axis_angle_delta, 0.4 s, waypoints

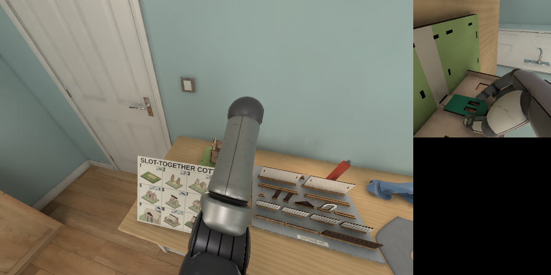R 116 -613 72, -1 -64 -77, 100 -1 -1, 15, tips 12 20 104, 12 57 105, 6 38 53, -8 36 47. Base. Head -75 40. Camera 72 -85 676, 20 -74 -64, -96 -27 0

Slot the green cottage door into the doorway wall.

position: 0.0 0.0 -0.6; gripper: 0.1; thumb: 0.1 1.7 -0.5; index: 0.3 -1.6 -0.4; middle: 0.0 0.0 0.0; ring: 0.0 -0.1 0.1
base: 0.0 0.0 0.0
head: 0.1 0.0
